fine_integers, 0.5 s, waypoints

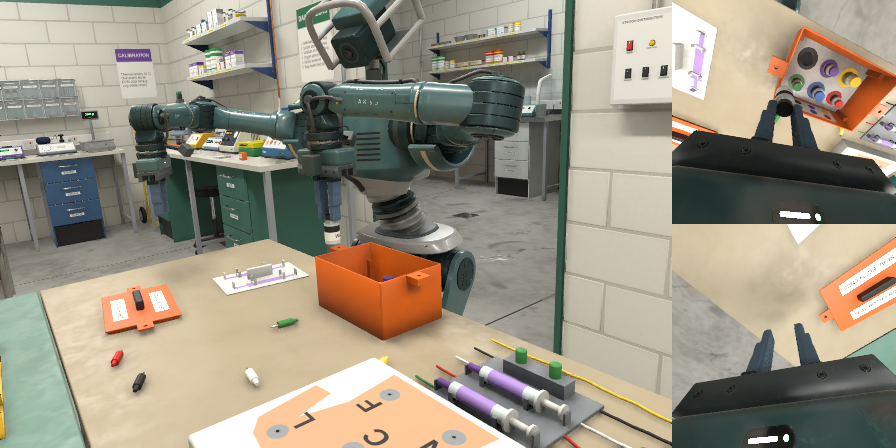R 479 -283 167, -1 0 -100, 65 76 -1, 30. L 352 162 179, 2 1 -100, 1 100 1, 21. Base. Camera 971 850 383, -66 -71 -24, -72 69 -7
47872,-28332,16725,-10865,-29430,75,2969,35186,16154,17946,153,31258,132,2148,0,0,0

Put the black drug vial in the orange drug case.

47863,-28302,16727,-10868,-29438,87,2969,29741,20433,11589,76,31326,154,1261,1,-5,0
